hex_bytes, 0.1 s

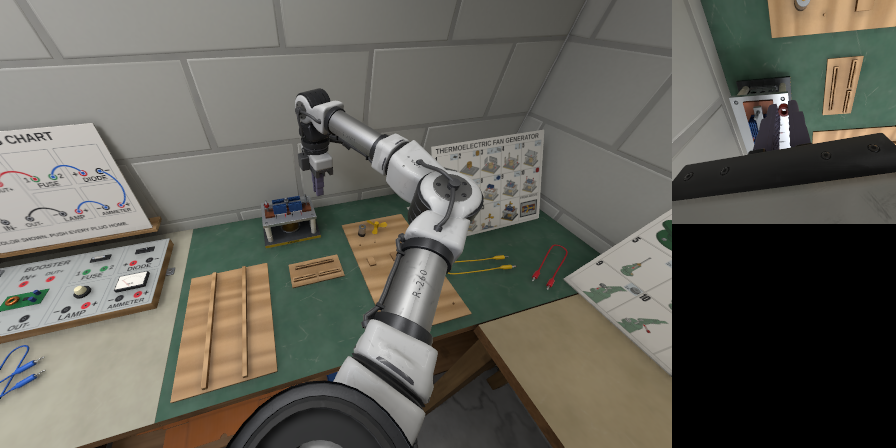R -50 414 578, 0 100 -1, 41 -1 -91, 12. Base. Camera 591, 0 69 72, 100 0 0

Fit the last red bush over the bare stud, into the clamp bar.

7B376181C8058027EFF06800800800
